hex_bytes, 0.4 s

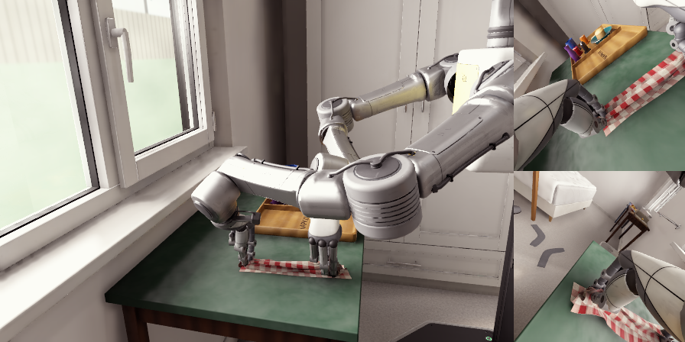R 143 472 762, 0 100 0, -29 0 -96, 0, tips 17 40 133, 26 54 136, 7 52 134, -11 45 63. L -53 471 821, 0 100 0, -29 0 -96, 0, tips 18 -47 132, 26 -60 136, 6 -57 135, -11 -46 62. Base. Camera 1242, -1 29 96, 100 5 0

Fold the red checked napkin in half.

8028347A9800800800C807E677E8237F98837F38038A480E8017FC8397F68287AC800800800C457E88A281B8017698037FD77881080181C84C800800800
